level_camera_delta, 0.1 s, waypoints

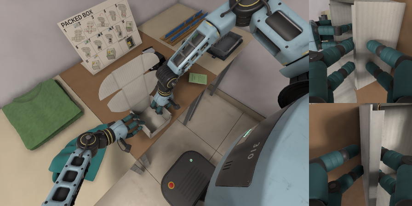R 21 610 327, -8 100 -5, -77 -9 -64, 10, tips 19 -8 126, 19 18 129, -19 19 129, -19 -1 130. L -85 570 235, 66 50 56, -38 87 -32, 16, tips 19 16 131, 19 -16 131, -19 -16 131, -19 16 131. Base. Camera 654, -2 86 51, 100 2 0

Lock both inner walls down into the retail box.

R501500500499499501522t500486505i500506502m500505502r500476501 L501503501499500500485t500500500i500506499m500504499r500500500 B500500500
